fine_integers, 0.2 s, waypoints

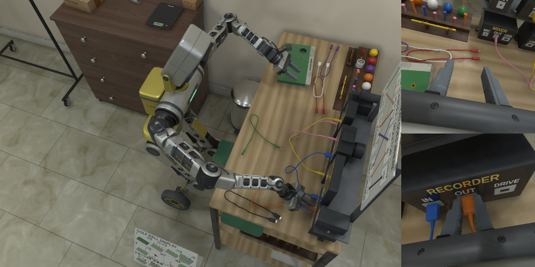R 735 -246 866, 82 -1 -58, -2 -100 0, 19. L 513 347 1006, 82 -2 -57, -2 -100 0, 45. Base. Camera 581 -848 2292, -26 47 -84, 93 37 -7
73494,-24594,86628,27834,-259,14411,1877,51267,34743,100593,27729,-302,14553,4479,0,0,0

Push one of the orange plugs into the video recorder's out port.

73421,-24660,86631,27812,-276,14455,0,51267,34737,100603,27729,-303,14554,4479,-11,2,-2
